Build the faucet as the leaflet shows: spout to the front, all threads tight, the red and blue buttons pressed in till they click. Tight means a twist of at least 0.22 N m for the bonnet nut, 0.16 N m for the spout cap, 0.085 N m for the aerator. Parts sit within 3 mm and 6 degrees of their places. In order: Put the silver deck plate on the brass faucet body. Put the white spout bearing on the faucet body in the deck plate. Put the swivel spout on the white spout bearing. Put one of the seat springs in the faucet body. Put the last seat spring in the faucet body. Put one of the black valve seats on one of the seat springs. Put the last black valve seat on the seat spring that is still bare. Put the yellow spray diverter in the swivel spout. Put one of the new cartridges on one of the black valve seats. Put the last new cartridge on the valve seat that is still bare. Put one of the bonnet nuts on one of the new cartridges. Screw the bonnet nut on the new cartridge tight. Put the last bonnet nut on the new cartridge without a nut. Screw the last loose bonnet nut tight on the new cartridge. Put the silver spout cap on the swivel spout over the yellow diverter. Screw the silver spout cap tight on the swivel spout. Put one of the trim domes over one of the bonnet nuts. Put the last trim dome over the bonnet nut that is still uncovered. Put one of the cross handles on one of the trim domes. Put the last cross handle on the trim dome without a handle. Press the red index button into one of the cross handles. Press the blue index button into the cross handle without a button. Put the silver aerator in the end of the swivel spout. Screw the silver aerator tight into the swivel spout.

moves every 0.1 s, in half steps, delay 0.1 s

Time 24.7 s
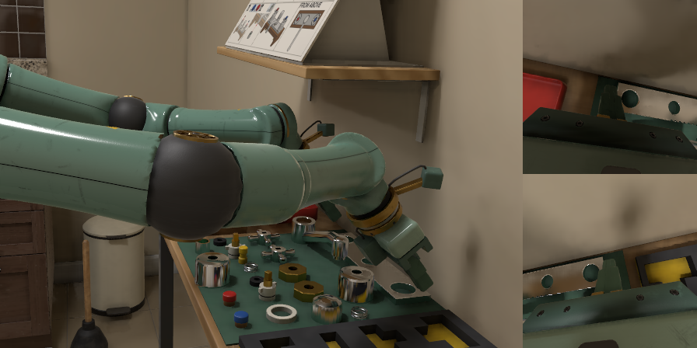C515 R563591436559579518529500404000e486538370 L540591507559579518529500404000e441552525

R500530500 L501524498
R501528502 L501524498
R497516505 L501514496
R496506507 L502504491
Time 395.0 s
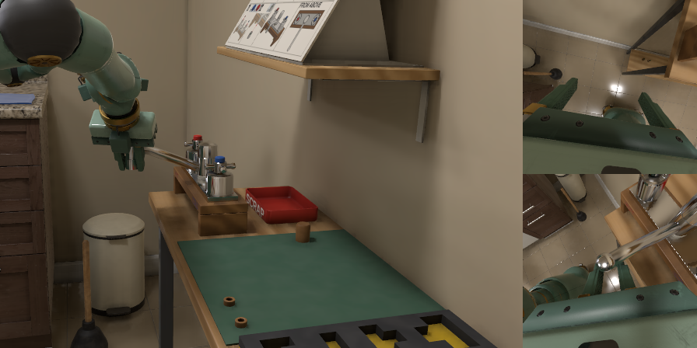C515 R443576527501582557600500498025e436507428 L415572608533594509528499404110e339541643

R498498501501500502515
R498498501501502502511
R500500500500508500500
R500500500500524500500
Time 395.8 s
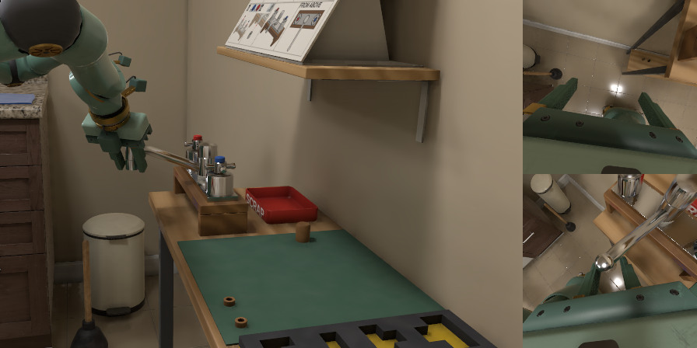C515 R443576527518582554594501467035e436504431 L415572608533594509528499404110e339541643

R502498499499604498500
R500498500500614500500
R499500498500618500500e490478636
R499500496498620501500
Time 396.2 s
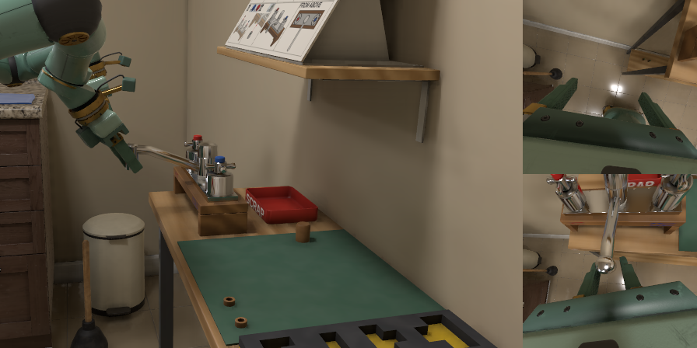C515 R443575527551582526545501411035e437501451 L415572608532594509528499404110e339541643

R497500497498620501500
R495500497498614501500
R493500498496602501500
R494498500498580501465
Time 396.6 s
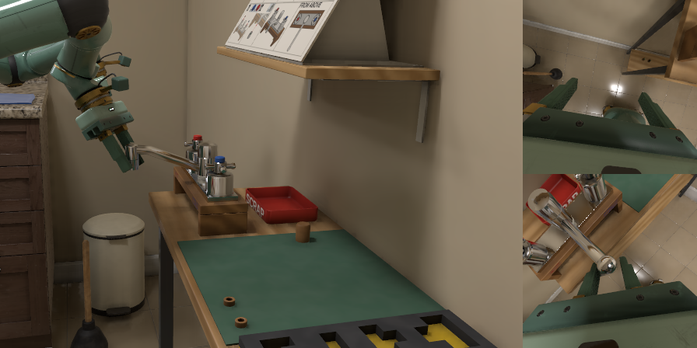C515 R444576527554582483468501405035e433501476 L415572608533594509528499404110e339541643

R496498499500550500500
R499500498500514500500
R501500498500476500500
R501498498500442500500
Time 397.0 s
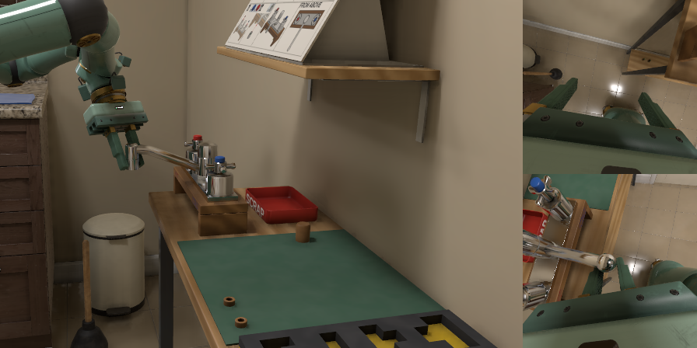C515 R443575527538582458426500433025e431504483 L415572608533594509528499404110e339541643

R502498499500410500500
R502500501500390500500
R502500501500384500500
R501500502499384502500
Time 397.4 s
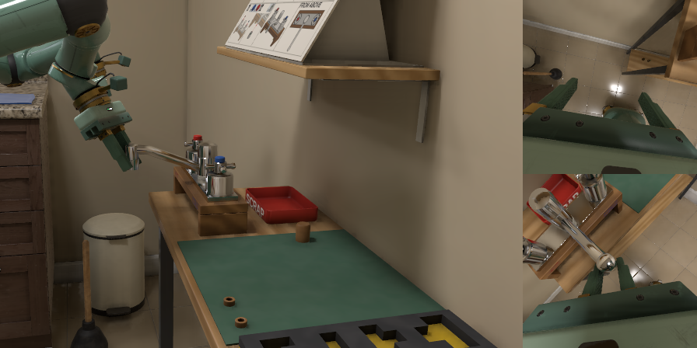C515 R443575527557582489480501402025e434500471 L414572608533594509528499404110e339541643

R501500502499384502500
R501500502500384500500e508522364
R500500500502388499500
R498500501500396500500
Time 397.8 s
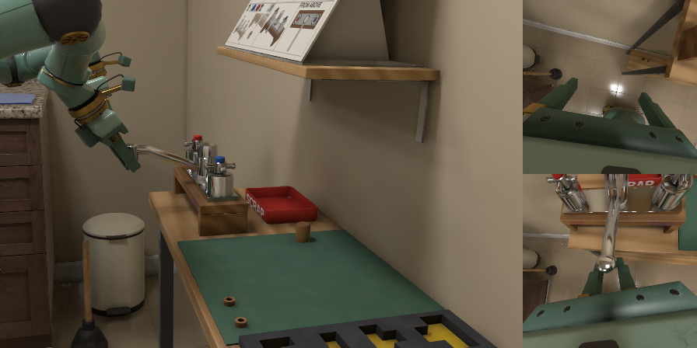C515 R443575527544582536563500423025e437502444 L415572608533594509528499404110e339541643

R498500501500412500500e488504443 Le500500500
R498500501502428499500e490492474 Le500500500
R500500500501446498515
R500498500502468499510
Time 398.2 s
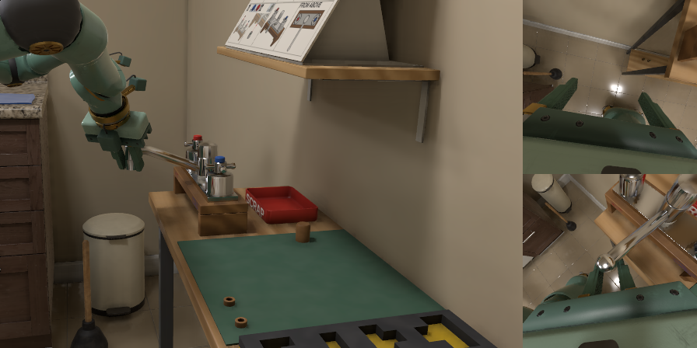C515 R442575527510582556598501481025e435503430 L415572608533594509528499404110e339541643

R502500501502494499500
R502500499499524498500
R499500498498550499500
R500498500500570500500
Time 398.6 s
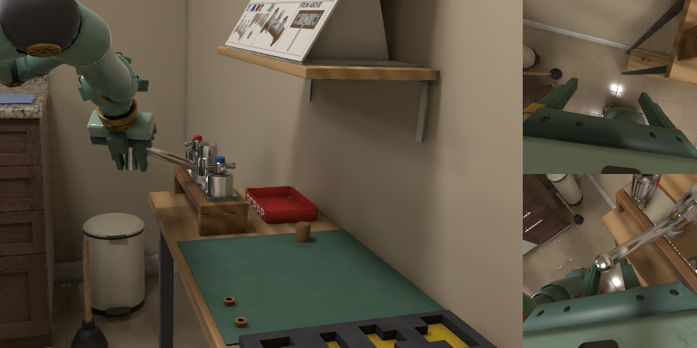C515 R443576527505582557600501490035e435503429 L415572608532594509528499404110e339541643

R502498501502582499500
R502498501500594500500
R502498499500608500500
R500498500499616498500e496476635
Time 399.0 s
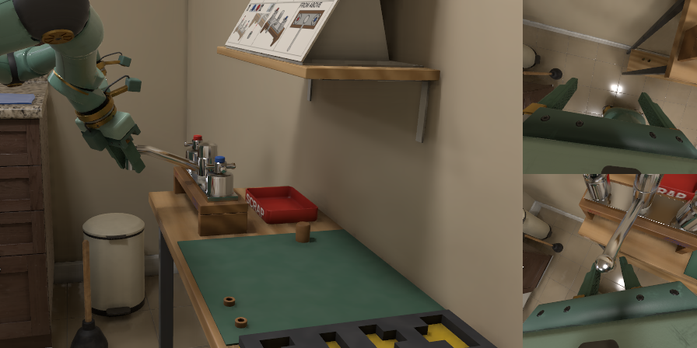C515 R443576527538582542574501433035e436500440 L415572608532594509528499404110e339541643

R499500498498618499500
R499500496498618501500
R497500497498618501500
R495500497498612501500
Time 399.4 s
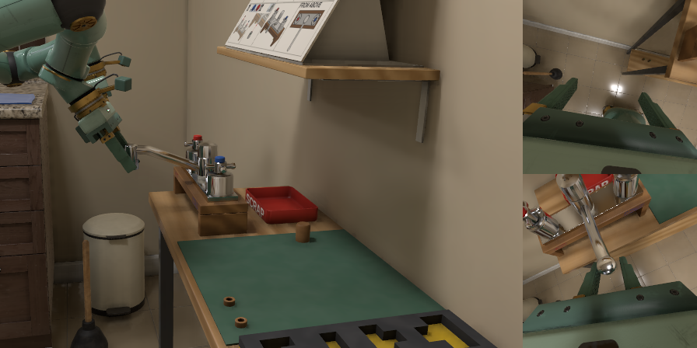C515 R444575527557582498495501400035e434498467 L415572608532594509528499404110e339541642

R494498500498598501465
R496498499498572501500
R498500499500540500500
R499500496500502500500
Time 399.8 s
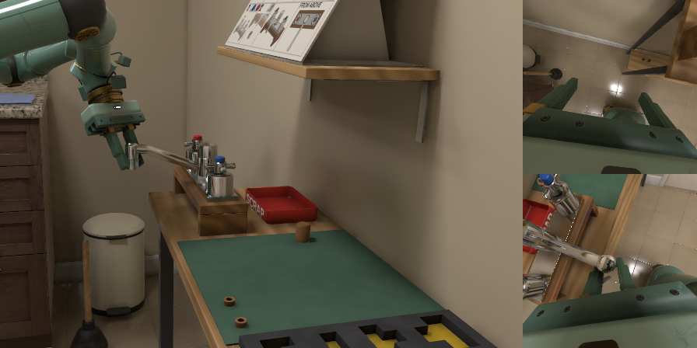C515 R443575527542582462433500426025e430502483 L415572608532594509528499404110e339541642

R501500498500468500500
R502500499500432500500
R501498502500402500500
R501500502500386500500
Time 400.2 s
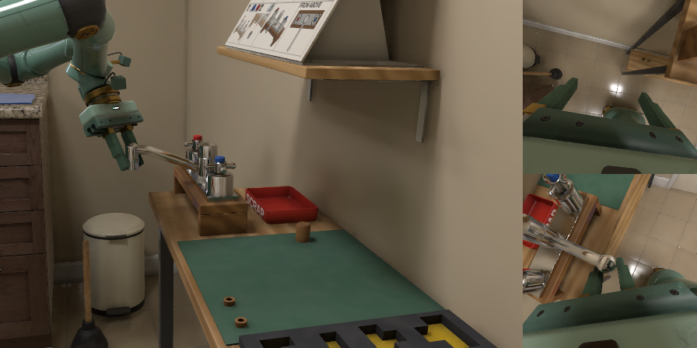C515 R443575527545582465439500421025e431500480 L415572608533594509528499404110e339541642

R501500502501382502500
R500498500501384502500
R500498500500384500500e513512367
R499498502500386500500
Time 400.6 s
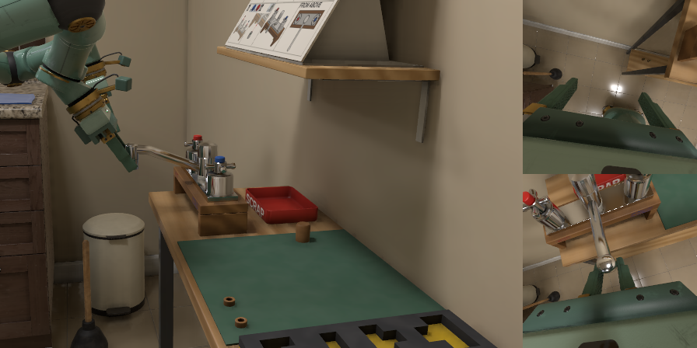C515 R443575527554582517530500405025e436498457 L415572608533594509528499404110e339541642

R499500502500392500500e495522385
R498500501501402502500
R498500501502418501500
R498500501502432499500
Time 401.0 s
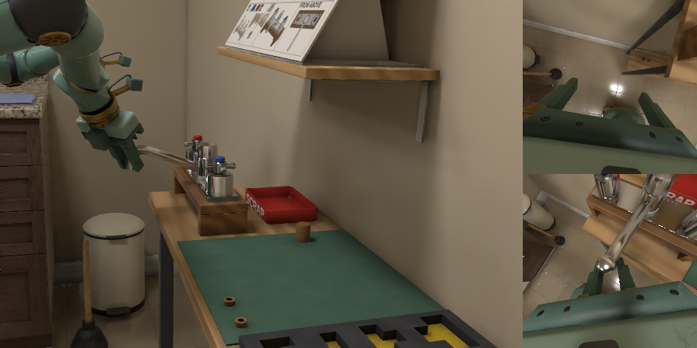C515 R443575527523583551590501457025e436501433 L415572608533594509528499404110e339541642

R498498501502446499500
R500498500502466499500
R501498502502482499500
R499500502
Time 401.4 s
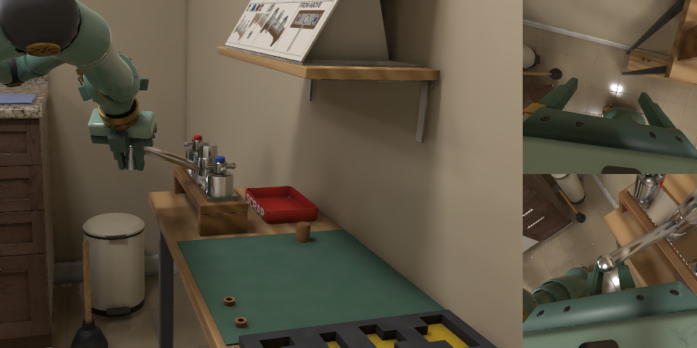C515 R443575527502582557600501496025e435504429 L415572608533594509528499404110e339541642

hold
hold
R500500500500498500514
R500500500500498500510
hold
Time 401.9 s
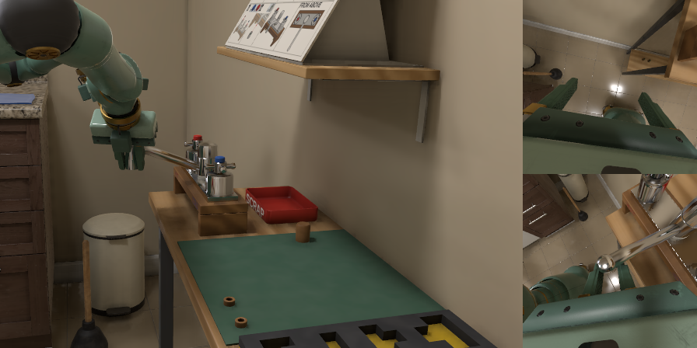C515 R443575527501582557600500499025e435505428 L415572608533594509528499404110e339541642

hold
hold
hold
R498500501
R498500499500516500500
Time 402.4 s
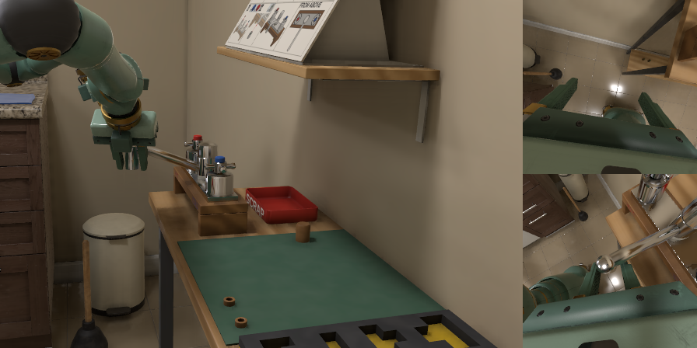C515 R443575527500582557600500499035e436505429 L415572608533594509528499404110e339541642

R499500498500540500500
R499500498498560499500
R499500498498574499500
R502498499502586499500
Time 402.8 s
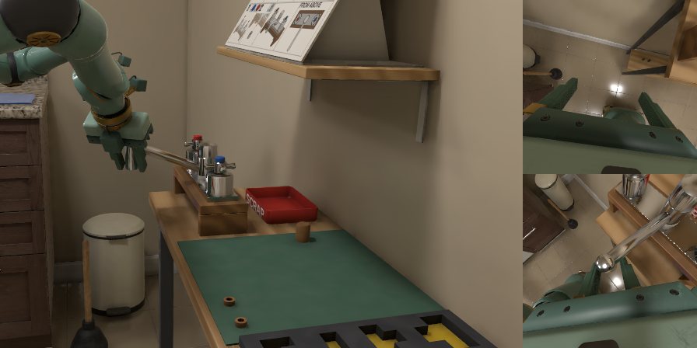C515 R443576527515582554596500473035e435500431 L415572608533594509528499404110e339541642

R502498501502596499500
R500498500500602500500
R500498500499604498500e494478623
R499500498499604498500
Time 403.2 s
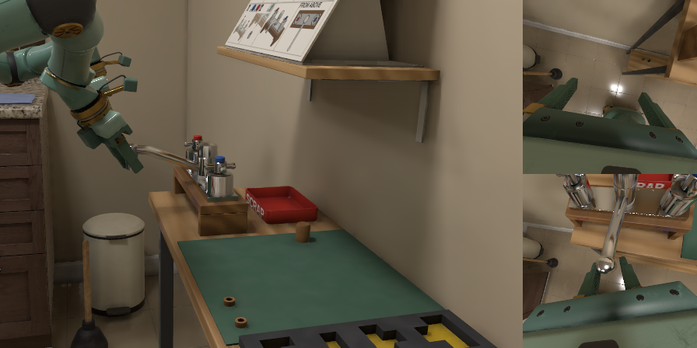C515 R443575527547582532556501417035e436499448 L415572608532594509528499404110e339541642

R498500499499604498500
R497500497498604501500
R497498497498602501500
R495500497498596501500
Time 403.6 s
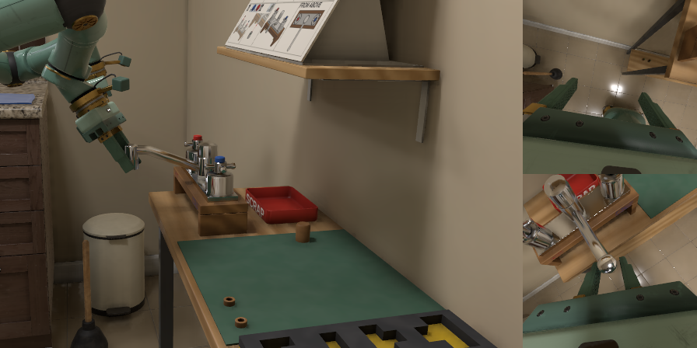C515 R444575527556582489480501402035e433498472 L415572608533594509528499404110e339541642

R496500499498578501500
R496498499500554500465
R498498499500526500500
R500498500500508500500
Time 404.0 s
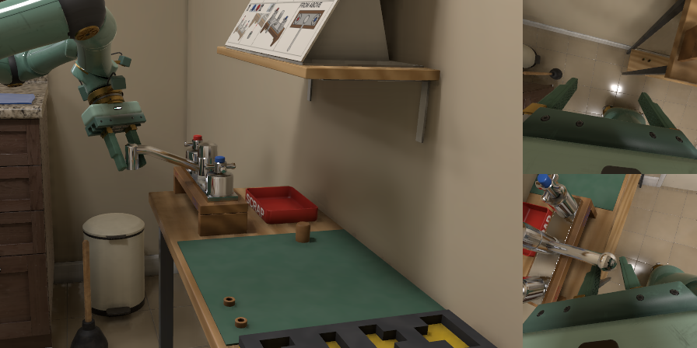C515 R443575527540582459428500430035e430502484 L415572608532594509528499404110e339541643

R500500500
R500500500500494500500
R499500498500482500500
R499500498500470500500
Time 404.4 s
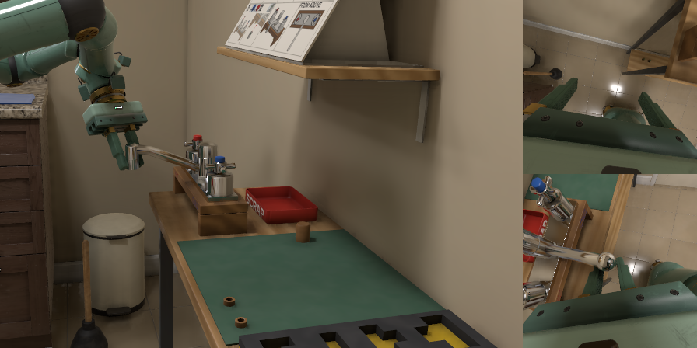C515 R443575527539582458426500433025e429502484 L415572608533594509528499404110e339541643

R500498500500464500500
R500498500501464502500
R500500500501464502500
R502500501500464500500
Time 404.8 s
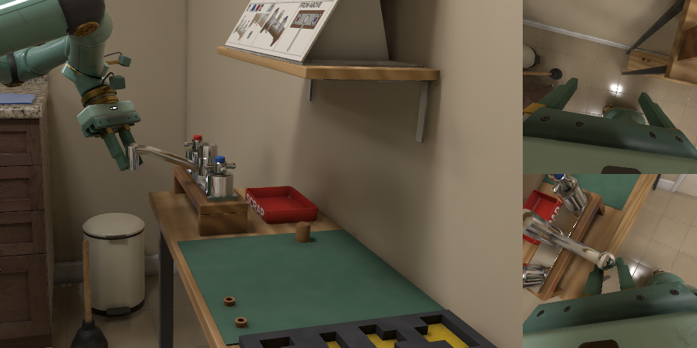C515 R443575527548582469446500416025e430500480 L415572608533594509528499404110e339541643

R502498501500464500500
R502498501500464500500
R502500501500464500500
R504500501500464500500
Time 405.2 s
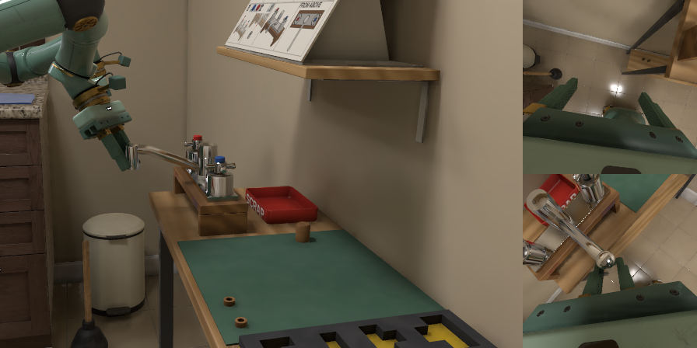C515 R443575527554582481466500406024e432498475 L414572608533594509528499404110e339541643

R505498503500464500500
R505498503500466500500
R506500505502474499500
R507500504502482499500
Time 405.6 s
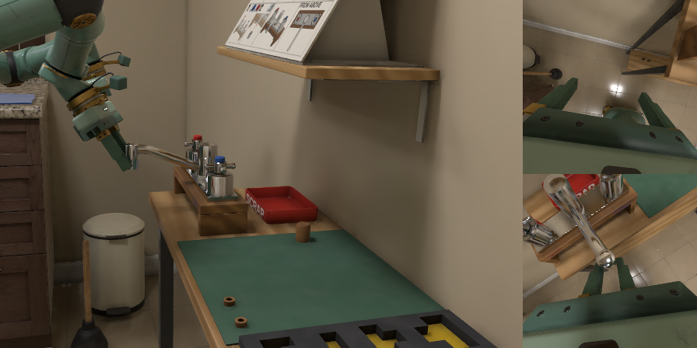C515 R442575526557582496494499400025e433497469 L414572608533594509528499404110e339541643

R507500504501486498500
R509500504501486498500
R509500504500486500500
R510500505500486500500
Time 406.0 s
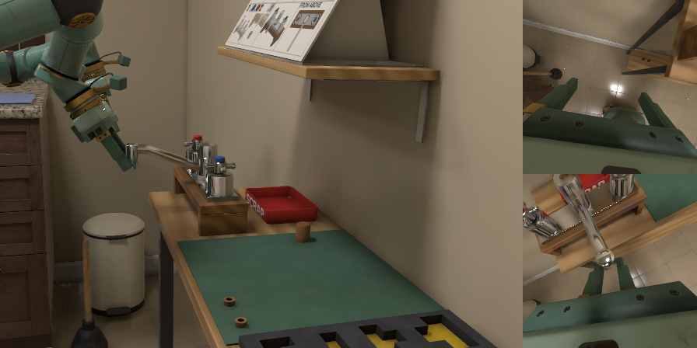C515 R442575526557582502504500400024e434497466 L414572608533594509528499404110e339541643

R510500505502486499500
R510500505501484498500
R510500505501484498500
R510500505501486498500
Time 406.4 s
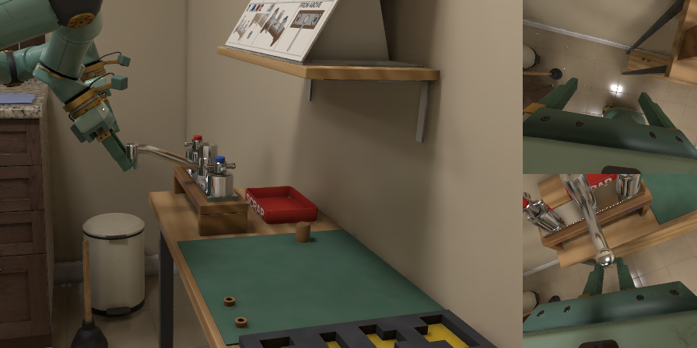C515 R442575526556582507514499401024e434497463 L414572608533594509528499404110e339541643

R512500507502486499500
R512500507502486499500
R512500507501486498500
R502500501500504500500
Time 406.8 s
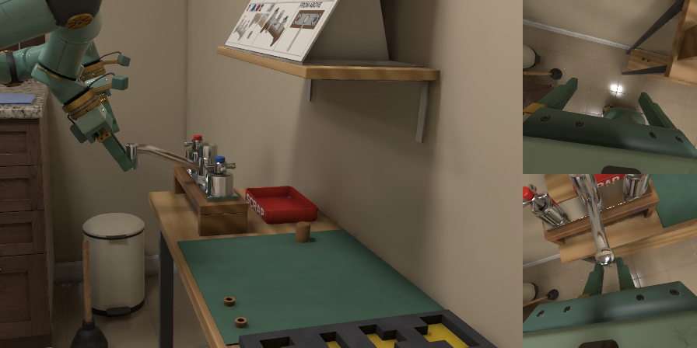C515 R441575526555583512521500402024e435497460 L414572608533594509528499404110e339541643

hold
R504502499
hold
hold
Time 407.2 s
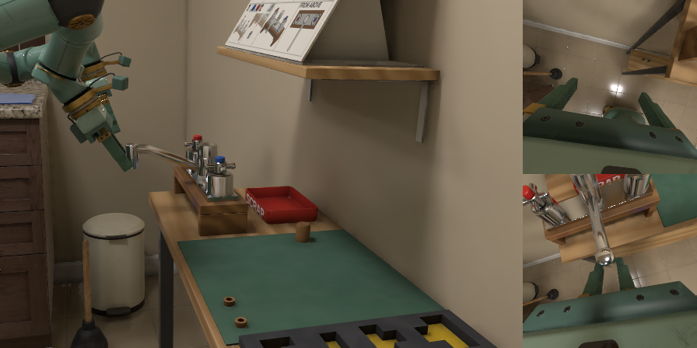C515 R441575526555583512521500402024e435497460 L414572608533594509528499404110e339541643

R504500499500496500500
R504500499500490500500
hold
R502498501500496500500
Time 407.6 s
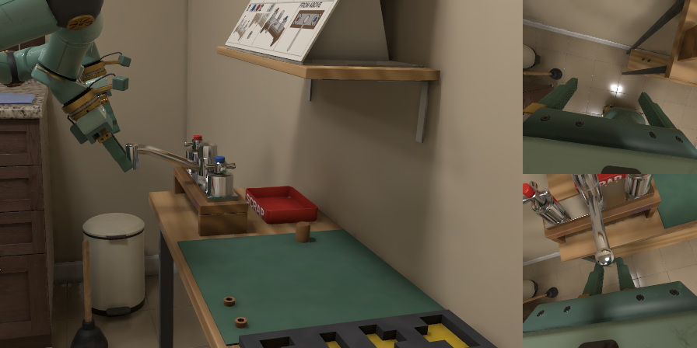C515 R441575526554583514525500403024e435497459 L415572608533594509528499404110e339541643

hold
hold
hold
R502500501501492498500
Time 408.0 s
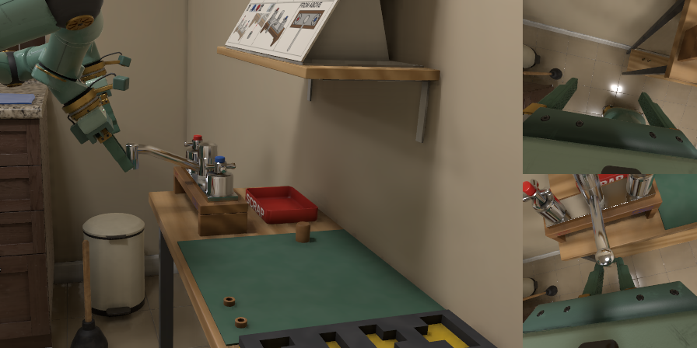C515 R441575526554583514526499403024e435497458 L415572608533594509528499404110e339541643

R502500501501486498500
R502498501
R502498501500496500500
hold
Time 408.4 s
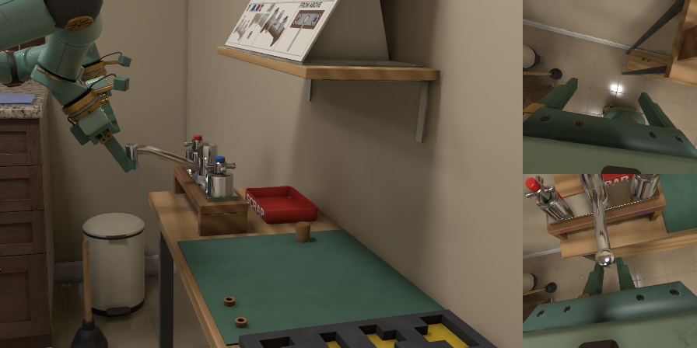C515 R441575526554583517531500405024e436497457 L415572608533594509528499404110e339541643

hold
hold
R502498501500498500520
hold
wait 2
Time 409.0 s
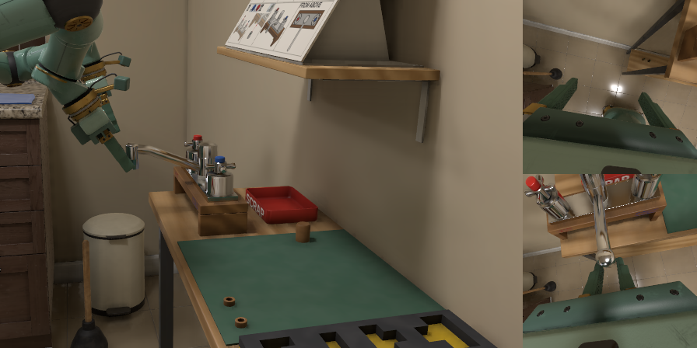C515 R442575526553583517532499405024e436497456 L415572608533594509528499404110e339541643

hold
R500500500
R502500501502502499500
R508500506502506501500
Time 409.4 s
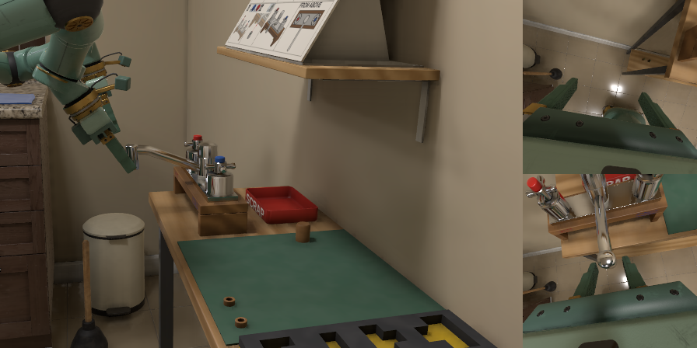C515 R442575526553583518532499405044e436497456 L415572608533594509528499404110e339541643

R509500508501506502500
R503500503
hold
R499500498500502500460
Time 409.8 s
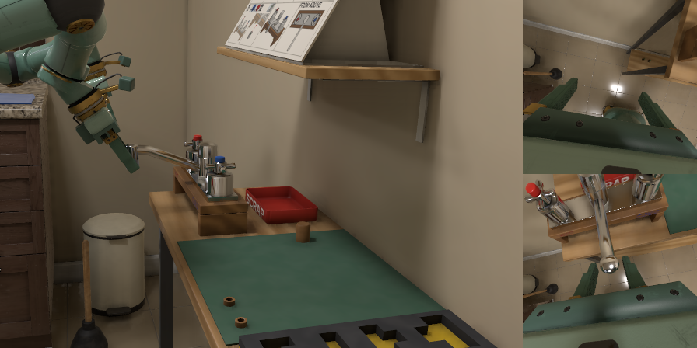C515 R443575527553583517529500404044e436498457 L415572608533594509528499404110e339541643

R500500500500502500460
R500498500500500500470
hold
hold
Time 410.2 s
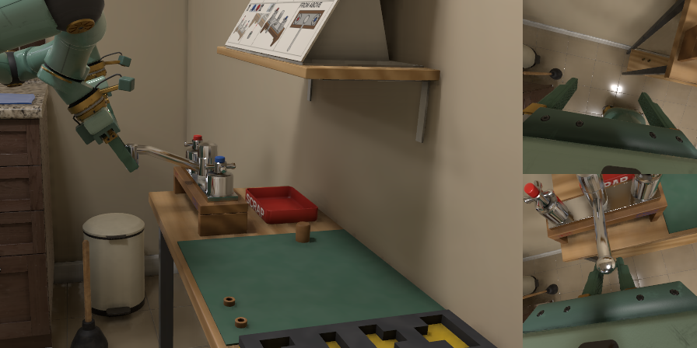C515 R443575527553583516529500404025e436498457 L415572608533594509528499404110e339541643

hold
R500500500501500498526
hold
hold
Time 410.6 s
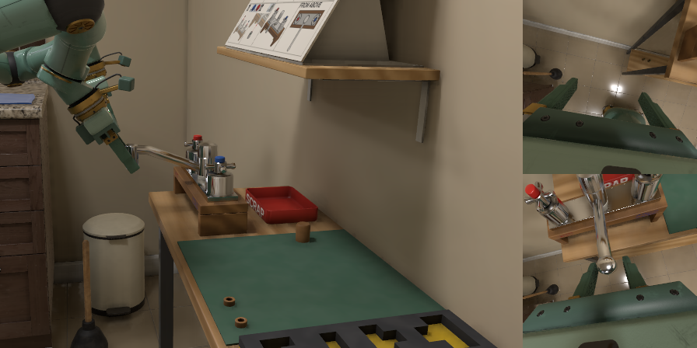C515 R444575527554583516529500404051e436498457 L415572608533594509528499404110e339541643

hold
R496490499
R493478498
R491462496
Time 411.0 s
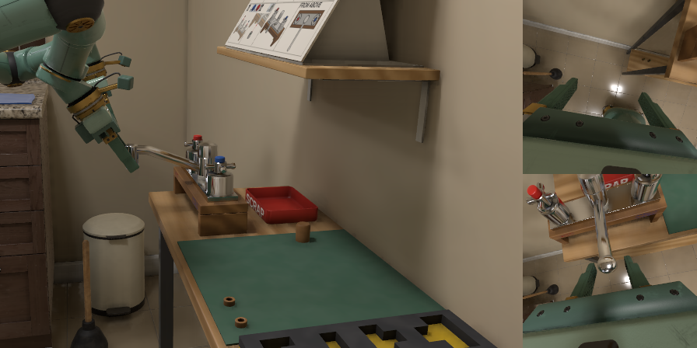C515 R443574527554583517529500404051e436498457 L415572608533594509528499404110e339541643

R488448495
R488436495499500498540
R493422498502500491540
R498410501502498487540e468444482
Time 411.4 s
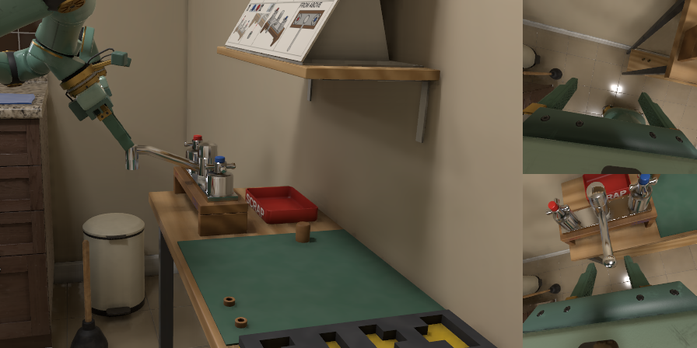C515 R441562526555582517529500404065e433491454 L415572608533594509528499404110e339541643

R500402500504500486530e463442480
R502400499504500484500
R502404499504500484500
R502422501503500489500
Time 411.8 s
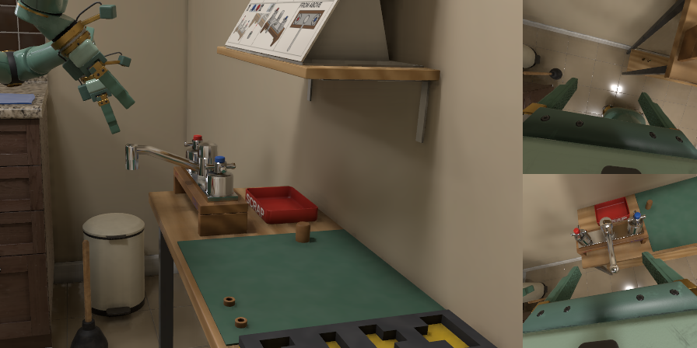C515 R441540527564574520530500404110e425479450 L415572608533594509528499404110e339541642

R502448499502500493500
R502470499501500496500
R500486500
R498494501501500498500
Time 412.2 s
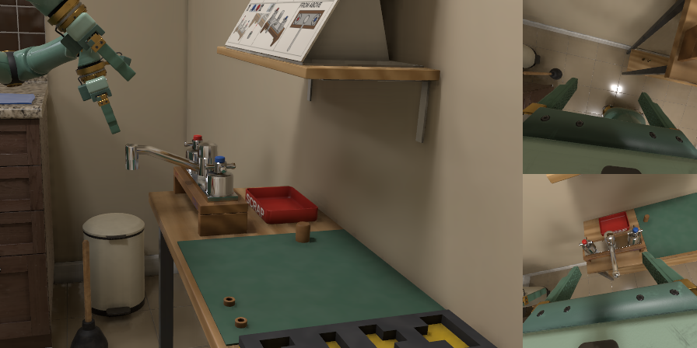C515 R442530527567571521529500404110e421474447 L415572608533594509528499404110e339541642

hold
hold
hold
hold
